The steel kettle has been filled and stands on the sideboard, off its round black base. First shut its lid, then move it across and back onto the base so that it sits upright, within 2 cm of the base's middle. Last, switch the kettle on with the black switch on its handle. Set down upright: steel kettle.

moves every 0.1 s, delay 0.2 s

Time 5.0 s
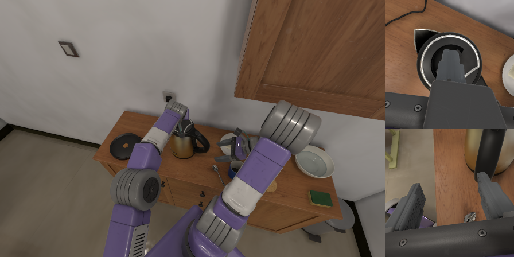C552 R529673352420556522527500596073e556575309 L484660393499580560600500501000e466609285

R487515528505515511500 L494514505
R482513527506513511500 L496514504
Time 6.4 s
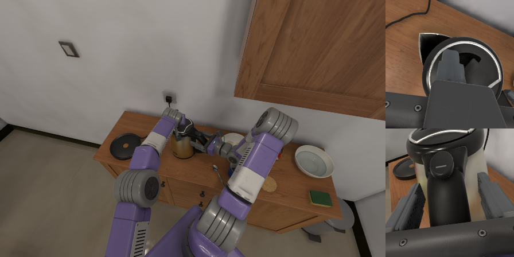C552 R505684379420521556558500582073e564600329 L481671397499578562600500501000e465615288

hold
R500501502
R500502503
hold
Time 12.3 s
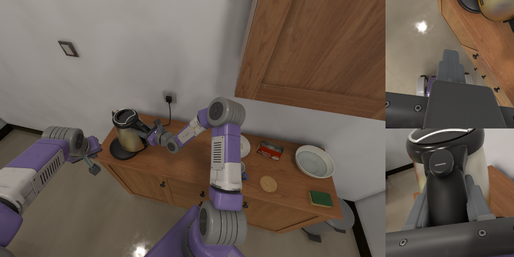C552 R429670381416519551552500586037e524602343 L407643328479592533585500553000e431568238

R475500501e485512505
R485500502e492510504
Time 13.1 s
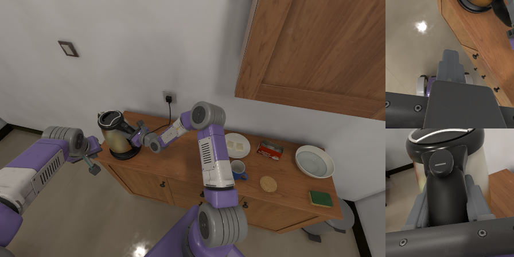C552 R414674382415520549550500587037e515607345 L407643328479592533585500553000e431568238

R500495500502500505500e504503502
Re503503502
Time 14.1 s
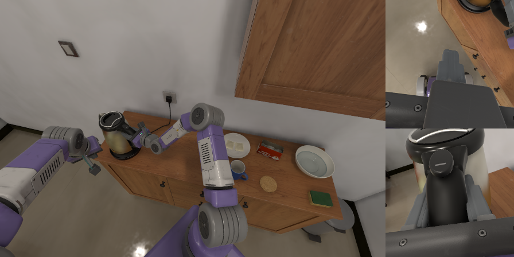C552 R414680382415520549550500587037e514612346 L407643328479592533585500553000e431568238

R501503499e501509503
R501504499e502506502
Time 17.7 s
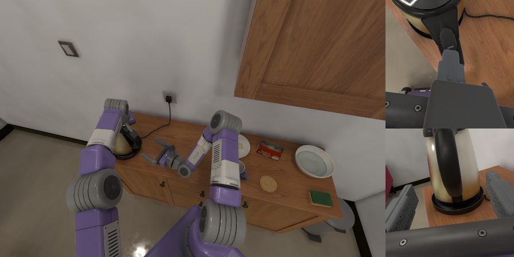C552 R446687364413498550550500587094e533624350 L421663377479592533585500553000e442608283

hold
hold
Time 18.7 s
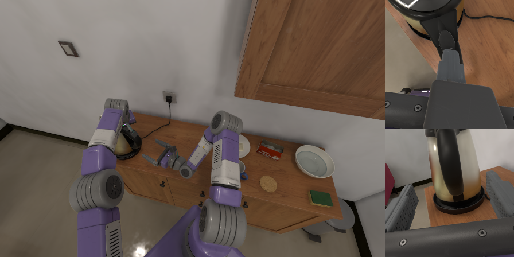C552 R446687364413498549549500587094e533624350 L421663377479592533585500553000e442609284

L498515503
L499514502
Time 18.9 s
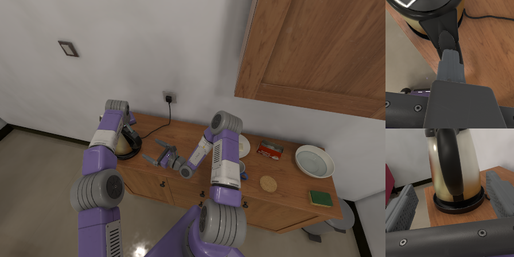C552 R446687364413498549549500587094e533624350 L420666377479592533585500553000e442611284

L498512502
L499510501
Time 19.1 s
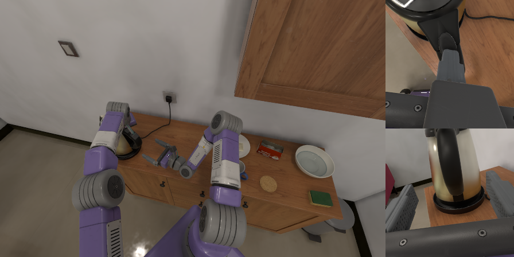C552 R446687364413498550550500587094e533624350 L420669378479592533585500553000e442612284

hold
hold
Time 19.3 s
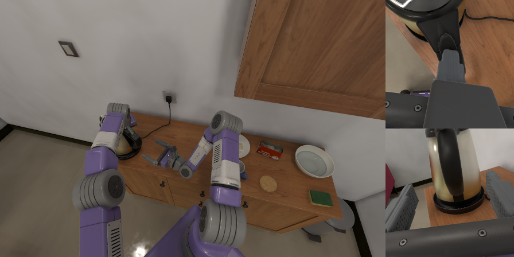C552 R446686364413498549549500587094e533624351 L419669379479592534585500553000e441612285

hold
L499504500
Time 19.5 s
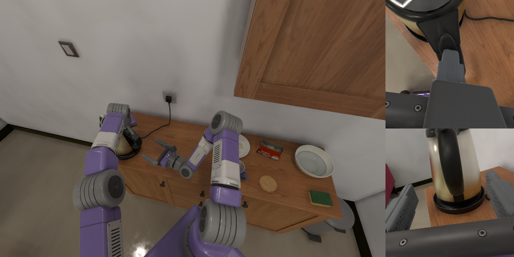C552 R446686364413498550550500587094e533624350 L420669379479592534585500553000e441612285

L500496498
L503483495
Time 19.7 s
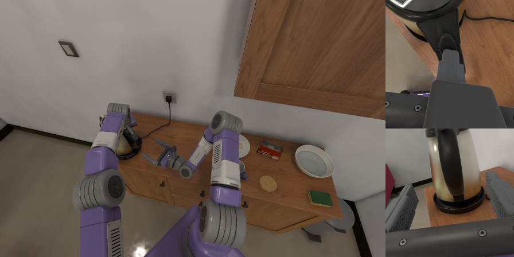C552 R446687364413498549550500587094e533624350 L420669379479592534585500553000e441612285

L506471490500500500540
L511466484500500500540
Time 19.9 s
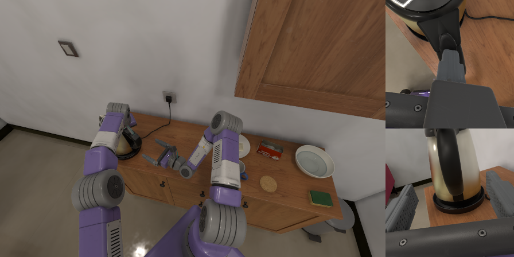C552 R446687363413498550550500587094e534624349 L420667377479592533585500553000e442609283

L513468479500500500540
R500500500 L515471477500500500540
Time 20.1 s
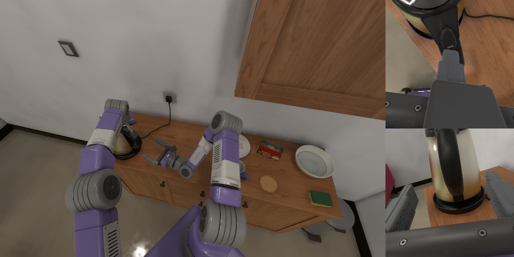C552 R446687364413498549549500587094e533624350 L423658373479592533585500553002e442602280

L514474476499500500540
L512479480499500500540
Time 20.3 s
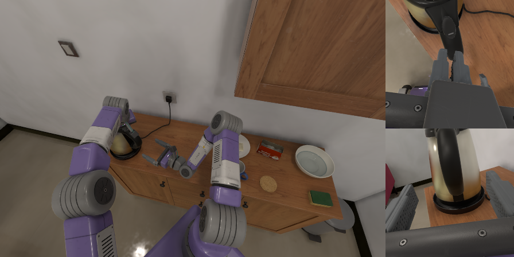C552 R446687363413498549549500587094e533624350 L426652368479592534585500553031e443593275

L508486486500500500540
L505494494500500500540
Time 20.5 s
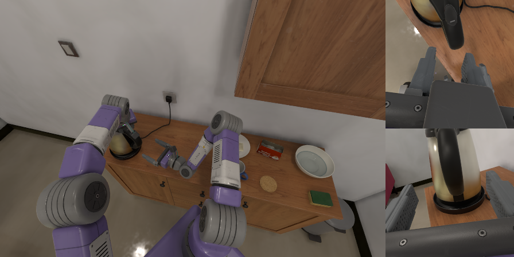C552 R446686364413498549549500587094e533624350 L428648364479592533585500553060e443587271

L501498499499500500527
L500500500
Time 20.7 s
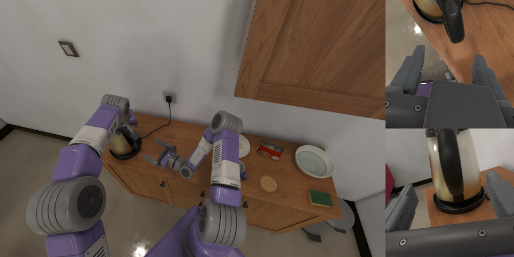C552 R446686363413498549549500587094e533624350 L429647363479592534585500553081e444585269

L500500500500500499500
hold
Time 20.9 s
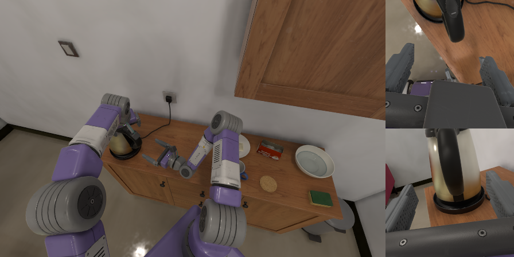C552 R446687363413498550550500587094e533624350 L429647363479592533585501553094e444585269

hold
hold
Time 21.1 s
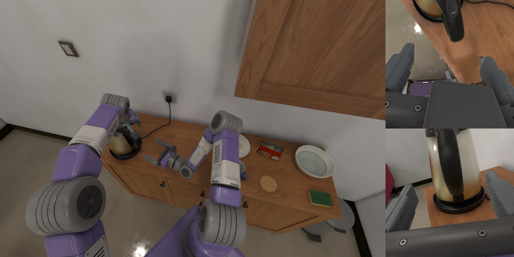C552 R446686363413498550550500587094e533624350 L429646363480592533585500553094e443585269

hold
hold
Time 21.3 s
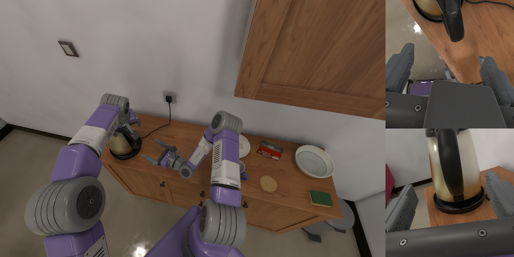C552 R446687363413498550550500587094e533624350 L429647363480592533585500553094e443585269

hold
hold
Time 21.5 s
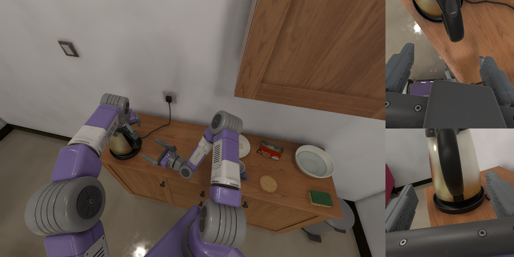C552 R446686363413498550550500587094e533624350 L429647363480592533585500553094e443585269

hold
hold
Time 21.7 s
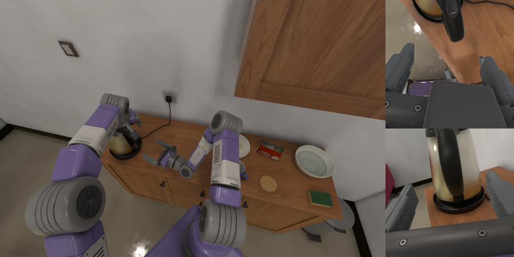C552 R446686363413498550550500587094e533624350 L429647363480592533585500553094e443585269

hold
hold
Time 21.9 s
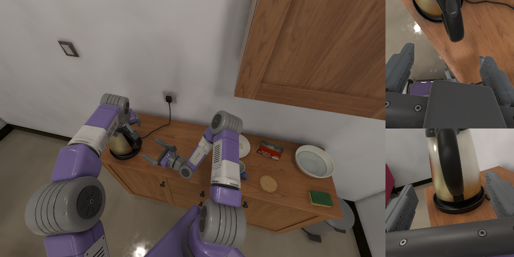C552 R446687363413498550550500587094e533624350 L429647363480592533585500553094e443585269

done
